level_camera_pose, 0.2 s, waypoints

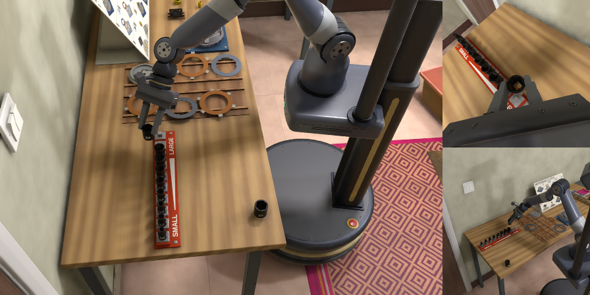R -197 939 809, -29 75 -59, -90 -1 43, 32. Base. Camera 1045, 1 79 62, 100 -1 0
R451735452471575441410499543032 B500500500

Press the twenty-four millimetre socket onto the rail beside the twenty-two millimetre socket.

R456736454476575438406499535000
